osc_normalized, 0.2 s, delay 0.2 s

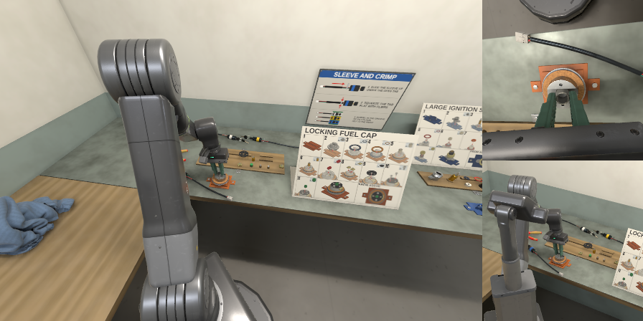R 425 -298 62, -8 -8 -99, 69 71 -12, 20. Camera -100 -49 643, 61 -43 -67, -58 -82 0

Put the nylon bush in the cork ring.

[-0.003, -0.008, -0.021, 0.039, -0.040, 0.000, 1.00]
